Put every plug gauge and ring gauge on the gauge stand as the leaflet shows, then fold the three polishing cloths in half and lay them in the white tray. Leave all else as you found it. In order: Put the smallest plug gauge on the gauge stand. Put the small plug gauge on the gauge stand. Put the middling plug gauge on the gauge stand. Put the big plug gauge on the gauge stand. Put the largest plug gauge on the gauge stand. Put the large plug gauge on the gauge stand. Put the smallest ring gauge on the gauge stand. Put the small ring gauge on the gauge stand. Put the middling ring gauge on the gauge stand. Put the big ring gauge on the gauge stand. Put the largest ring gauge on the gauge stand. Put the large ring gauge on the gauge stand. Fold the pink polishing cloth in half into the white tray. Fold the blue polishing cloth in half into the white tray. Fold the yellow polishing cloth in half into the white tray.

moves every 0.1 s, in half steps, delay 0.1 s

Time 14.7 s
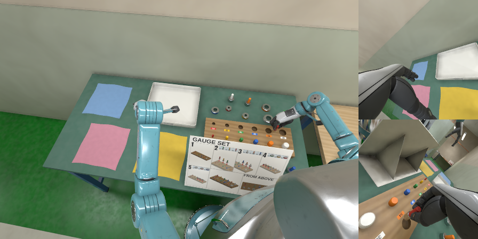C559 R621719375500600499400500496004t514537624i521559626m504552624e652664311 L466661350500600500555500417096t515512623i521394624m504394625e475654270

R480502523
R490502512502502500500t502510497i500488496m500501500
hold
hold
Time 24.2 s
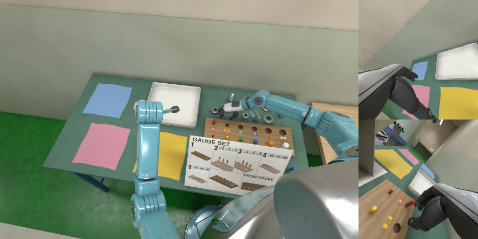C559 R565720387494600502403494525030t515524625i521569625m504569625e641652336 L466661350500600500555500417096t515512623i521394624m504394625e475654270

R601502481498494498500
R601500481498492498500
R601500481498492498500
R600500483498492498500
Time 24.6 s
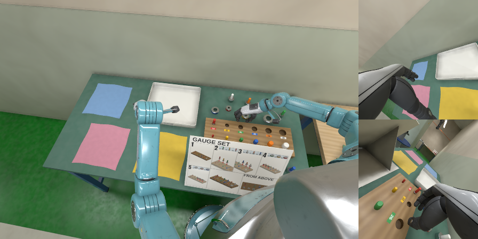C559 R587720383495600502402495520030t515524625i521569625m504569625e655644331 L466661350500600500555500417096t515512623i521394624m504394625e475654270

R600502483499492496500
R601502481499494496500
R599502479498494498500
R598500475498492498500
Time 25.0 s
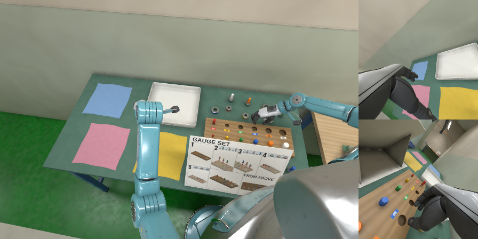C559 R608721379497600501401497515030t515524625i521569625m504569625e664635327 L466661350500600500555500417096t515512623i521394624m504394625e475654270

R595500470498492498500e529450487
R581502466500492498500
R566502461500492498500e517450497
R554502457498494498500e512448500
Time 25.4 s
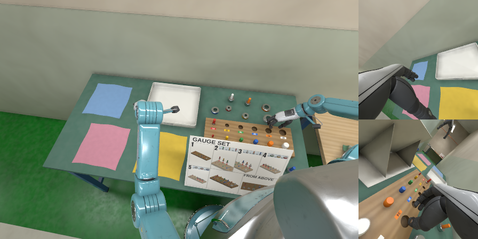C559 R626721372498600501400498509030t515524625i521569625m504569625e669625324 L466661350500600500555500417096t515512623i521394624m504394625e475654270

R540502458498496498500e511460496
R529502461
R525502462498498498500
R525502462
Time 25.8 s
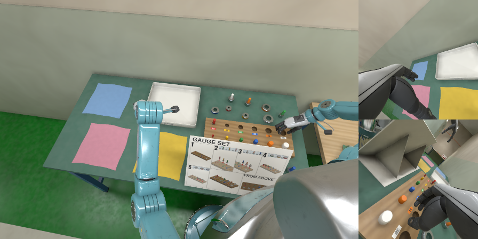C559 R633721364500600500400500507030t515524625i521569625m504569625e672620321 L466661350500600500555500417096t515512623i521394624m504394625e475654270

R525502450500498500500e528522436
R527502426500496500500e535540394
R523502407e531546369
R516502399500498500500e518546363
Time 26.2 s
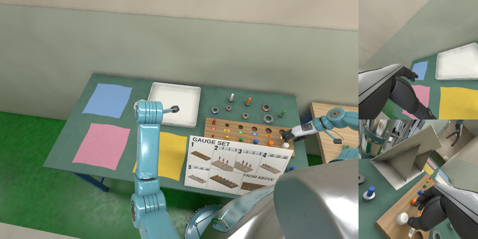C559 R638721349500600500400500505030t515524625i521569625m504569625e679626301 L466661350500600500555500417096t515512623i521394624m504394625e475653269

R508502398500496500500e503544367
R504502397e491538368
R504502397498496500500e476538370
R504504395e464534372
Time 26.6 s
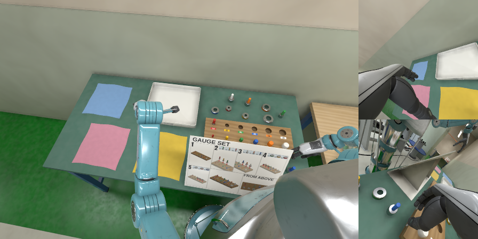C559 R640721327500600500400500503030t515524625i521569625m504569625e677635272 L466661350500600500555500417096t515512623i521394624m504394625e475654270

R504504397500498500500e453530378
R502504397500496500500e443524384
R501502401e435520395
R502502407498498500500e431514407
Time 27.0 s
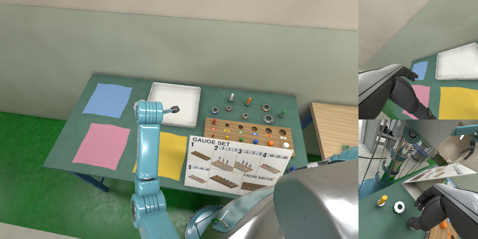C559 R640722306500600501400500501030t515524625i521569625m504569625e665640247 L466661350500600500555500417096t515512623i521394624m504394625e475654270

R502506417498498500500e436510426
R501514435e452508451
R502524456500498500500e464512471
R502534476e473524491
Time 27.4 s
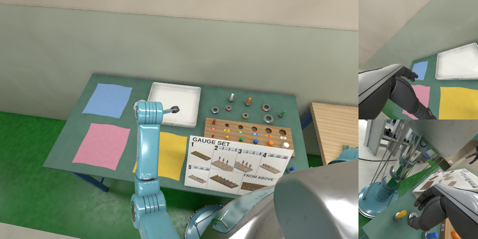C559 R641725291500600501400500499030t515524625i521569625m504569625e654642235 L466661349500600500555500417096t515512623i521394624m504394625e475654270

R500542488e483528505
R499544496e492526513
R500540500e496522513
R500530502e498518512
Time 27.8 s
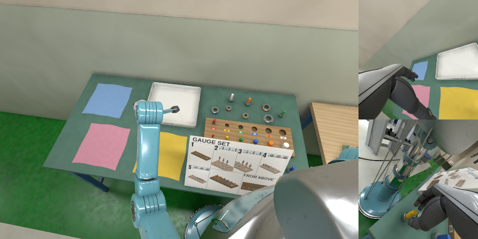C559 R641733290500600500400500499030t515524625i521569625m504569625e651646236 L466661350500600500555500417096t515512623i521394624m504394625e475654270

R500518502e499512508
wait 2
R500500500
hold
Rt500502499
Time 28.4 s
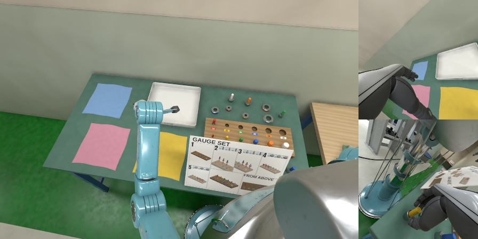C559 R641736290500600500400500499029t515525624i521569625m504569625e651649237 L466661350500600500555500417096t515512623i521394624m504394625e475654270

R502500498t501507499i500497500m500499500
R505500497t500505500i500496500m500496500
Ri500496500
Rt500503500i500496500m500496500
Rt500504500i500496500m500496500
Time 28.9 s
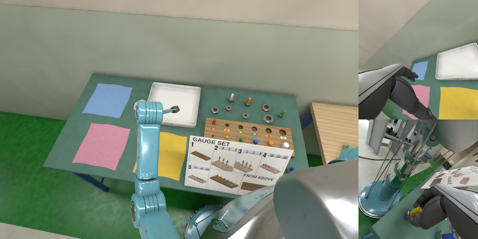C559 R641736290500600500400500499020t515530624i521564625m504565625e651649237 L466661350500600500555500417096t515512623i521394624m504394625e475654270

Ri500495500m500496500
Rt500504500i500495500m500496500
Rt500504500i500495500m500496500
Rt500504500i500495500m500496500
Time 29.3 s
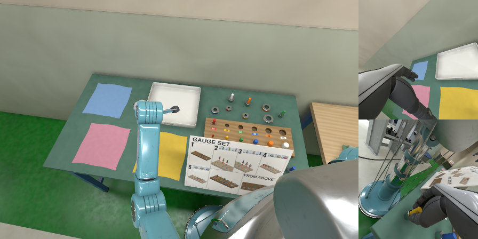C559 R641736290500600500400500499010t516534624i521559626m504560625e651649237 L466661350500600500555500417096t515512623i521394624m504394625e475654270

Rt500499500i500499500m500495500
Ri500501500m500495500
Rm500495500
Rt500508498i500495498m500500499
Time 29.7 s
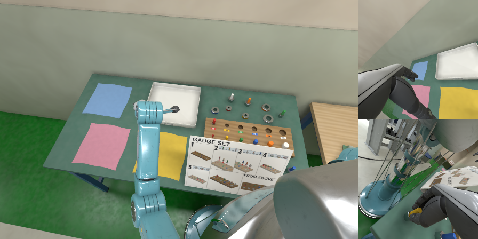C559 R641736290500600500400500499009t515533625i521559626m504556625e651649237 L466661350500600500555500417096t515512623i521394624m504394625e475654270

Rt500513496i499491497m500500498
Rt500510497i499494498m500501499
Ri499494498m500498499
Rt501509498i500492498m500497499
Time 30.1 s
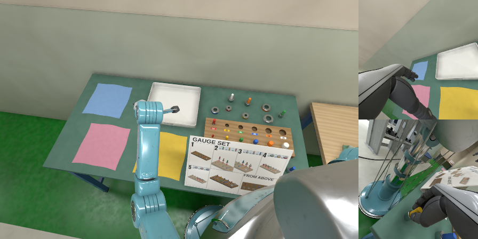C559 R641736290500600500400500499006t515536624i521557625m504557625e651649237 L466661350500600500555500417096t515512623i521394624m504394625e475654270

Rt502510497
hold
Rm500497499
R500492500
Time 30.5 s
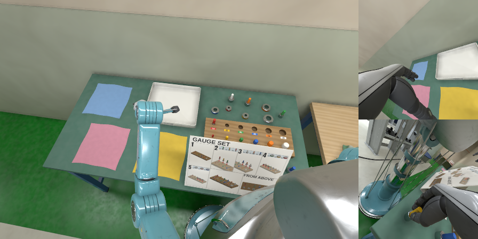C559 R641736290500600500400500499005t515536624i522556626m504557625e651649237 L466661350500600500555500417096t515512623i521394624m504394625e475654270

R500476500
R500456500
R500440502
R500438512t502511497i498491497m501496498
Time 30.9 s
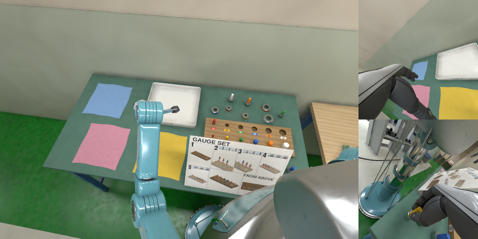C559 R641728290500600500400500499005t515536624i522557626m504557625e652644235 L466661350500600500555500417096t515512623i521394624m504394625e475654270

R501444531t502513496i498490496m501495498
R502460555t502514495
R504478580
R505490596e527548576
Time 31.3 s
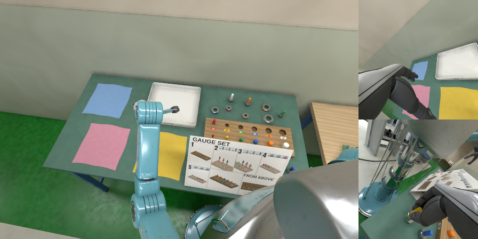C559 R642719298500600500400500499005t515536624i521556625m504556625e656642237 L466661349500600500555500417096t515512623i521394624m504394625e475654270

R504496604i499489496e504572580
R504496604500500500500e497572585
R504496604e508552593
R502496604
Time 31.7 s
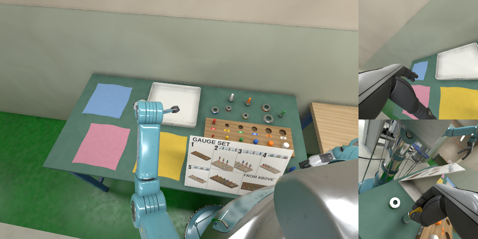C559 R643718320500600500400500499005t515537624i521556626m504556625e659655254 L466661350500600500555500417096t515512623i521394624m504394625e475654270

R498496603
R492496604
R482498602500500500500
R472500599
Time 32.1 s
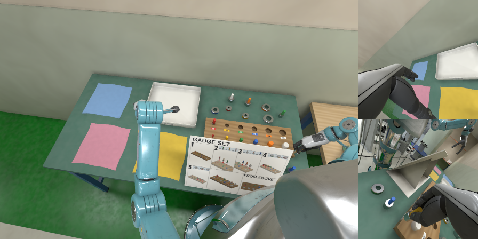C559 R641717345499600499400499499005t515537624i521556626m504556625e662661280 L466661350500600500555500417096t515512623i521394624m504394625e475654270

R463502595500500502500
R451502591
R443504583502500502500
R438504574502500502500
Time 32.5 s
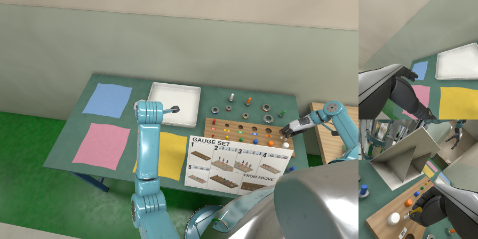C559 R631718364498600499400498498005t515537624i521556626m504556625e658662299 L466661350500600500555500417096t515512623i521394624m504394625e475654270

R442504565501500504500
R452504554
R462504540
R473502528
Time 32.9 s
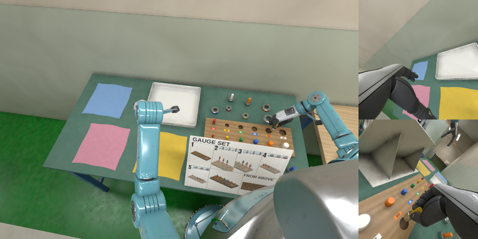C559 R621719376496600499400496498005t515537624i521556626m504556625e652664311 L466661350500600500555500417096t515512623i521394624m504394625e475654270

R485500516
R493500507
hold
R500500500500500502500
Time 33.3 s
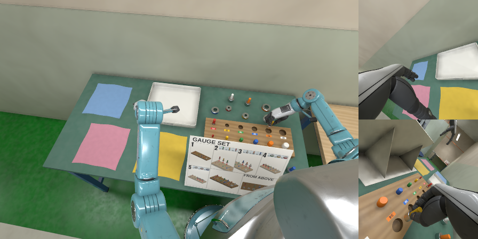C559 R618719378496600499400496498005t515537624i521556626m504556625e650664314 L466661350500600500555500417096t515512623i521394624m504394625e475654270

hold
hold
Re508494501
Re527474507
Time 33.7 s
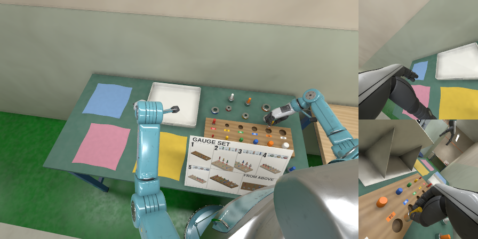C559 R618720378496600499400496498005t515537624i521556626m504556625e651663314 L466661350500600500555500417096t515512623i521394624m504394625e475654270

R500498500e543454512
Re546444518
Re539442521
Re532440524
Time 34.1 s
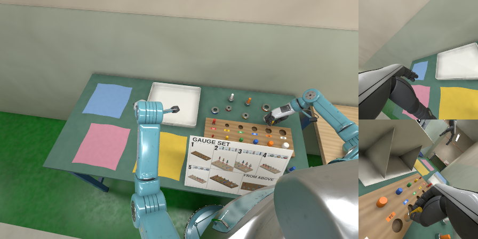C559 R618719378496600499400496498005t515537624i521556626m504556625e659653317 L466661350500600500555500417096t515512623i521394624m504394625e475654270

Re526442527
R500500500e519444528
Re513446529
Re508454526
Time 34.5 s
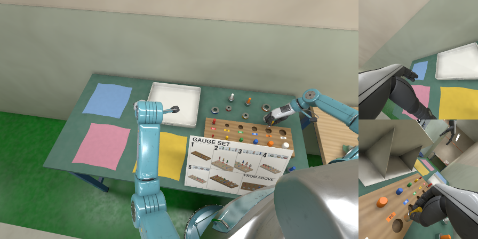C559 R618719379496600499400496498005t515537624i521556626m504556625e664640323 L466661350500600500555500417096t515512623i521394624m504394625e475654269

hold
hold
hold
R487500502
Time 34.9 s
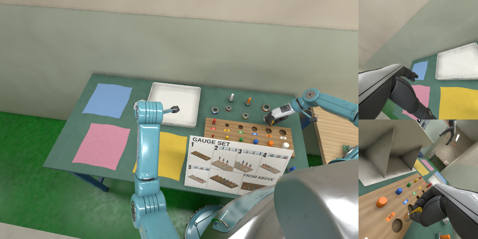C559 R618719379496600499400496499005t515537624i521556626m504556625e664638325 L466661350500600500555500417096t515512623i521394624m504394625e475654269

R471500505500502500500t501513496m500495497
R452500508
R439500510500504502500
R425502511
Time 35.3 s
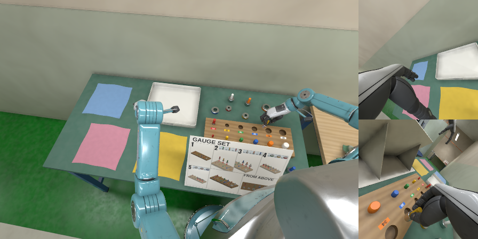C559 R609720380495600499400495500005t515536624i521556625m504556624e661641326 L466661350500600500555500417096t515512623i521394624m504394625e475654269

R412502513500504502500
R406502514502504502500
R404502515502506502500
R404502515
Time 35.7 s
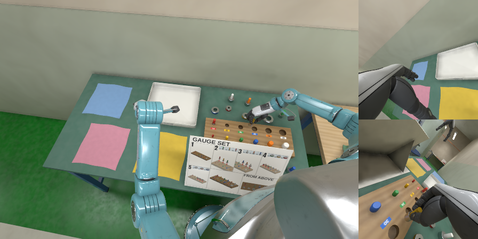C559 R590720383494600499400494504005t515536624i521556625m504556624e653648330 L466661350500600500555500417096t515512623i521394624m504394625e475654269

R406500514500504502500
R410502513500506502500
R419506512502506502500
R439516510
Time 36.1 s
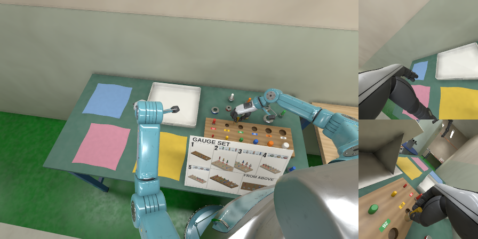C559 R571721386493600499401493507005t515536624i521556625m504556624e641654335 L466661350500600500555500417096t515512623i521394624m504394625e475654269

R460526507
R481528503
R494524501
R500514500
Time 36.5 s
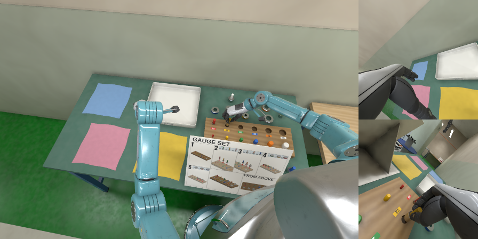C559 R565727387493600500401493507005t515536624i521556625m504556624e634658335 L466661350500600500555500417096t515512623i521394624m504394625e475654269

hold
hold
hold
R502500500498500500500
R502502500496500497500
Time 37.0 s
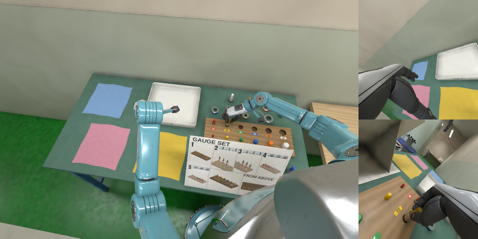C559 R565727387493600499401493507005t515536624i521556625m504556624e634658335 L466661350500600500555500417096t515512623i521394624m504394625e475654269

R500504500
R498506500i500489495m500496498
R500508500
R500508500
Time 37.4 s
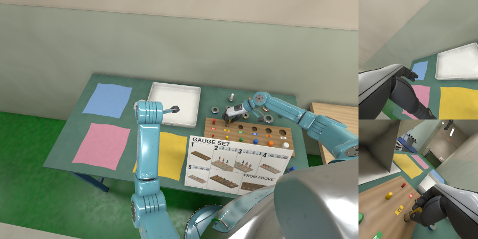C559 R565729387494600498400494507004t515536624i522555625m503556624e633658335 L466661350500600500555500417096t515512623i521394624m504394625e475654269

R500510500
R500514500
R500514500
R500514500
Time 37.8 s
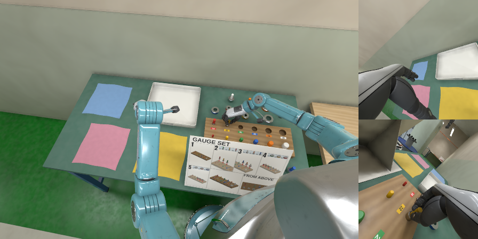C559 R565731387494600498400494508004t514536624i522554624m503556625e631659335 L466661350500600500555500417096t515512623i521394624m504394625e475654269

R500510500
R500506500
hold
Rt503514495
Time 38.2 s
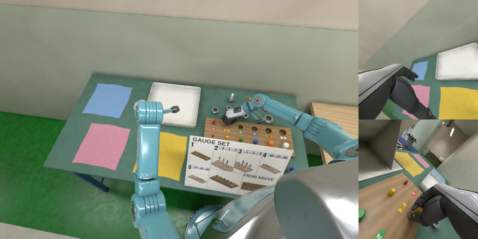C559 R565733387494600498400494508004t514536624i522554624m503556625e630660335 L466661350500600500555500417096t515512623i521394624m504394625e475654269

hold
hold
R500500500t501507498i499496498m501498499
Rt500499500i500499500m500499500
Ri500501500m500501500
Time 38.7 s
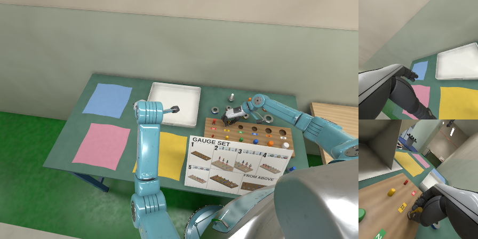C559 R565733387494600498400494507005t514536624i522555625m503557625e630660335 L466661350500600500555500417096t515512623i521394624m504394625e475654269

Rt500498500i500501500m500501500
Rt500498500i500502500m500502500
Rt500497500i500503500m500503500
Rt500492500i500510500m500509500
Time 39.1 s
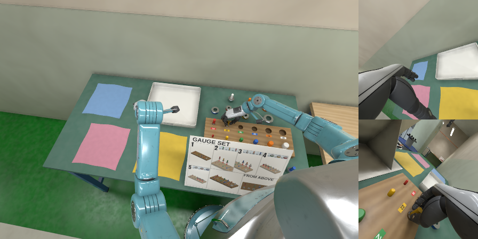C559 R565733387494600498400494507010t514533624i522558625m503559625e630660335 L466661350500600500555500417096t515512623i521394624m504394625e475654269

Rt501491500i499511500m500510500
Rm501508500
hold
hold
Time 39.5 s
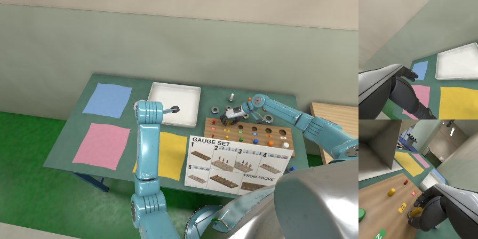C559 R565733387494600498400494507029t515525624i521568625m504569625e630660335 L466661350500600500555500417096t515512623i521394624m504394625e475654269

hold
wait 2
R500482500e513488506
R500464500i500501500e525480510
R506448501
